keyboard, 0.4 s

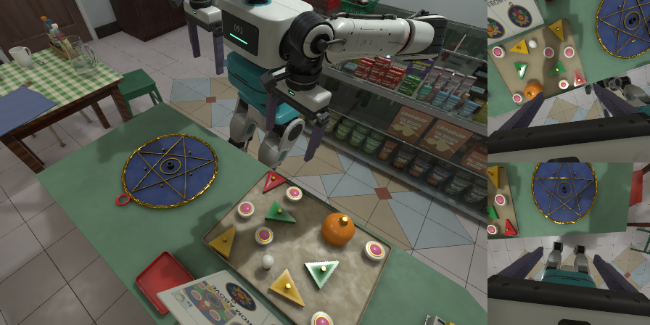R -117 411 776, 0 100 0, -62 0 78, 128. L 118 445 445, 0 100 0, -63 0 78, 128. Base. Camera 731, 0 77 64, 100 -1 0

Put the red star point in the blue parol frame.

L> a1 B 4 0 -2.6
